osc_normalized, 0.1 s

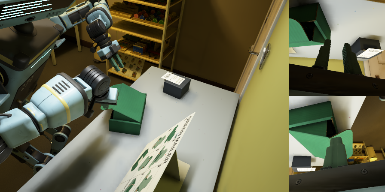R 487 -149 162, 1 47 -88, -100 0 -1, 0. L 484 143 167, 54 -14 -83, 41 90 12, 24. Base. Camera 659 -756 705, -3 79 -62, 99 10 7

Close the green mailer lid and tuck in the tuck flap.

[-0.024, -0.010, -0.105, 0.121, -0.007, -0.004, 1.00, 0.000, 0.000, 0.000, 0.000, 0.000, 0.000, 0.56, 0.000, 0.000, 0.000]
